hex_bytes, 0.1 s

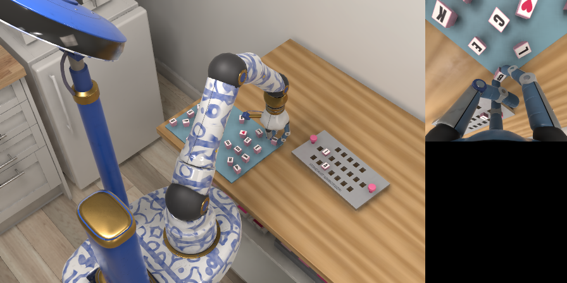R 134 1474 1246, 0 100 0, 54 0 84, 29, tips 0 29 102, 16 10 151, -17 10 151. Base. Camera 1513, -3 76 65, 100 5 0

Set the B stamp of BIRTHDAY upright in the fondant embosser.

8018007A4800800800E69800800800800800800800800800800800800
